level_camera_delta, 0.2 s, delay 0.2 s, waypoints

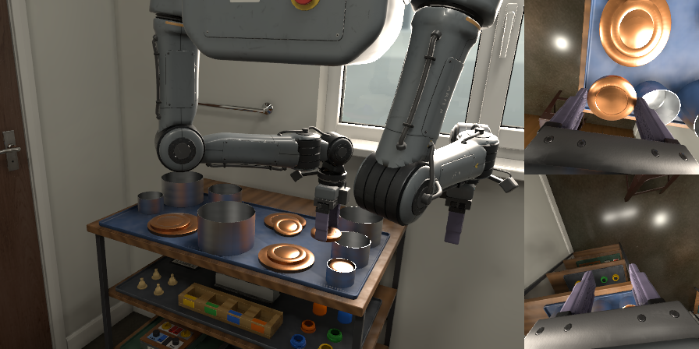R 438 388 871, 0 100 -1, -48 -1 -88, 55. L 177 441 988, -1 100 0, 46 0 89, 76. Base. Camera 576, 1 29 96, 100 -3 0

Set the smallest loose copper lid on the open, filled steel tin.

R500500500500500501500 L540544475499501500494 B500500500
